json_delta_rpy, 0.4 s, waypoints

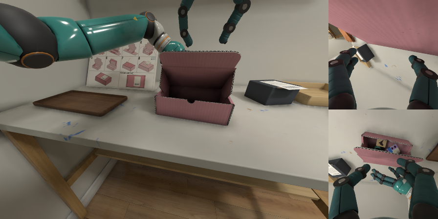R 495 -12 1017, 27 0 -96, -14 99 -4, 59, tips 0 -38 146, 12 38 147, -12 38 147. L 634 0 900, 6 -72 -69, 38 66 -65, 119, tips 0 69 145, 12 -67 147, -12 -67 147. Base. Head 12 28. Camera 191 19 987, 86 18 -47, 21 -98 0

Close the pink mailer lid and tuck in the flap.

{"right": {"position": {"x": -5.7, "y": 25.6, "z": -0.6}, "rotation": {"roll": 0.3, "pitch": 1.1, "yaw": 0.0}, "thumb": {"thumb_x": 0.0, "thumb_y": 0.4, "thumb_z": -0.3}, "index": {"index_x": 0.0, "index_y": 0.1, "index_z": -0.2}, "middle": {"middle_x": 0.0, "middle_y": -0.3, "middle_z": 0.0}}, "left": {"position": {"x": 0.2, "y": 0.2, "z": 0.8}, "rotation": {"roll": 0.0, "pitch": -0.1, "yaw": 0.0}, "thumb": {"thumb_x": 0.0, "thumb_y": -0.3, "thumb_z": 0.2}, "index": {"index_x": 0.0, "index_y": 0.4, "index_z": 0.1}, "middle": {"middle_x": 0.0, "middle_y": 0.1, "middle_z": 0.3}}, "base": {"forward": 0.2, "left": 0.0, "turn_left": 0.0}}
